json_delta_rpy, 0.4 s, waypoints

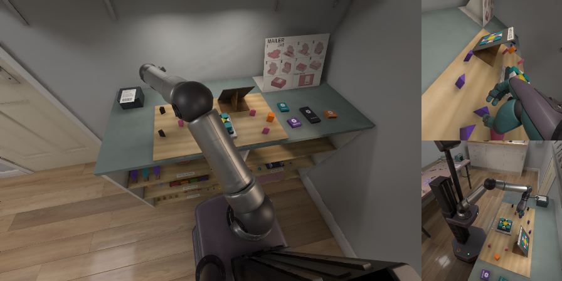R 606 154 894, 0 0 -100, -15 -99 0, 24, tips 15 27 124, 24 66 125, 6 66 125, -10 40 66, -22 39 59. Base. Head -12 54. Camera 14 140 1418, 57 -12 -81, -20 -98 0

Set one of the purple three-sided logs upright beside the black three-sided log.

{"arm": {"position": {"x": 0.5, "y": 0.5, "z": -1.5}, "rotation": {"roll": -0.1, "pitch": 0.1, "yaw": 0.1}, "thumb": {"thumb_x": 0.0, "thumb_y": 0.1, "thumb_z": 0.0}, "index": {"index_x": 0.0, "index_y": 0.5, "index_z": 0.0}, "middle": {"middle_x": 0.0, "middle_y": -0.1, "middle_z": 0.0}, "ring": {"ring_x": 0.0, "ring_y": 0.1, "ring_z": -0.6}, "little": {"little_x": 0.3, "little_y": -0.1, "little_z": 0.0}}, "base": {"forward": -0.2, "left": 0.1, "turn_left": 0.0}}
